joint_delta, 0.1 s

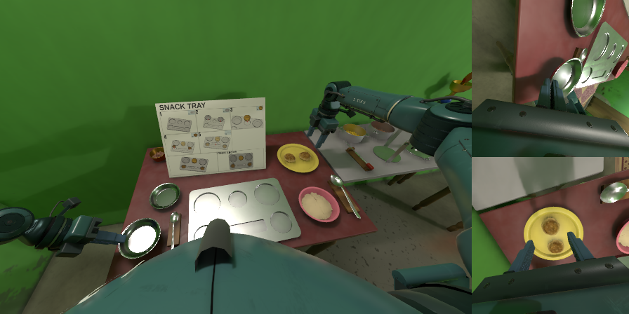R joints 87 40 -101 48 -83 78 -85, 597 -392 115, 1 1 -100, -100 -4 -1, 66. L joints 85 96 -119 121 112 -46 9, 281 308 64, 6 -58 -81, 7 -81 58, 4. Torso joints 400. Base. Camera 109 -8 549, 69 -7 -72, -10 -100 0

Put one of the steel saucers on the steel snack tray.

L495438523545441534631496 B500500500
